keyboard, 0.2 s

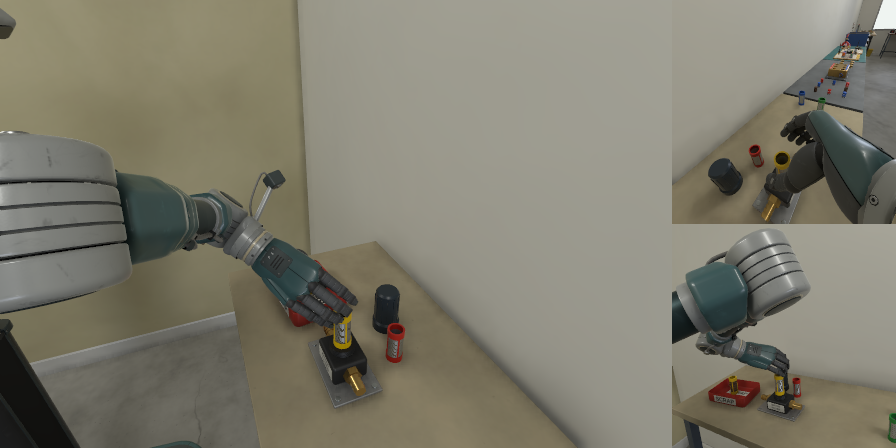R -6 364 453, 58 76 29, 55 -10 -83, 62, tips 15 8 125, 21 85 126, 4 85 125, -13 86 122, -27 88 109. Base. Camera 535, -1 46 89, 100 1 0

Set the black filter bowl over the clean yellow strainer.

> d14 f5 w14 k4 q6 j3 x1
